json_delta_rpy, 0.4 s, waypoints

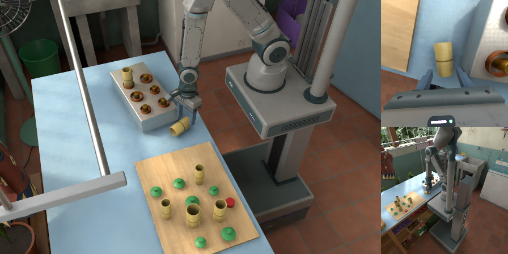R 387 -2 853, 7 4 -100, 41 -91 -1, 59. Base. Camera 712 947 1896, -23 -63 -74, -94 34 0

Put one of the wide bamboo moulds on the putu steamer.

{"arm": {"position": {"x": 3.6, "y": 1.1, "z": -34.3}, "rotation": {"roll": 0.0, "pitch": 0.1, "yaw": 0.0}}, "base": {"forward": 0.1, "left": 0.0, "turn_left": 0.0}}
